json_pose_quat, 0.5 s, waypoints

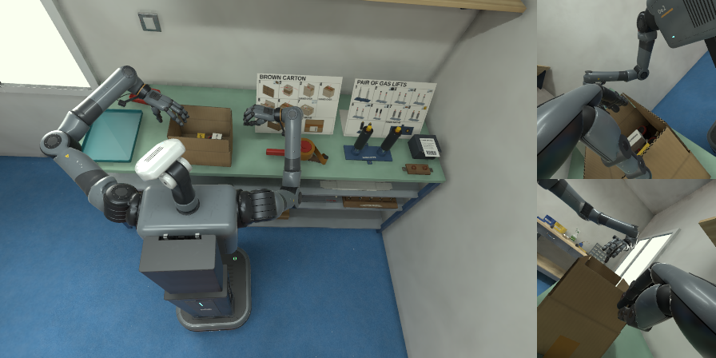R 554 -187 1024, 13 63 -76, 14 75 65, 0, tips 17 41 123, 24 52 124, 6 50 124, -13 51 121. L 521 133 1070, -13 -30 -94, 34 88 -33, 96, tips 17 13 122, 29 -106 124, 6 -107 125, -18 -107 121. Base. Camera -320 -156 2044, 49 -10 -86, -5 -100 8
{"right": {"position": [0.554, -0.187, 1.024], "rotation": [0.036, 0.088, 0.935, 0.343], "gripper": 0.000, "thumb": [0.017, 0.041, 0.123], "index": [0.024, 0.052, 0.124], "middle": [0.006, 0.050, 0.124], "ring": [-0.013, 0.051, 0.121]}, "left": {"position": [0.521, 0.133, 1.070], "rotation": [0.036, -0.183, -0.969, 0.163], "gripper": 0.096, "thumb": [0.017, 0.013, 0.122], "index": [0.029, -0.106, 0.124], "middle": [0.006, -0.107, 0.125], "ring": [-0.018, -0.107, 0.121]}, "base": [0.000, 0.000, 0.000]}

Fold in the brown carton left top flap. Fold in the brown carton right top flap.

{"right": {"position": [0.559, -0.143, 1.016], "rotation": [0.040, 0.083, 0.935, 0.342], "thumb": [0.017, 0.044, 0.123], "index": [0.024, 0.049, 0.124], "middle": [0.006, 0.049, 0.124]}, "left": {"position": [0.522, 0.111, 1.048], "rotation": [0.035, -0.183, -0.969, 0.162]}}
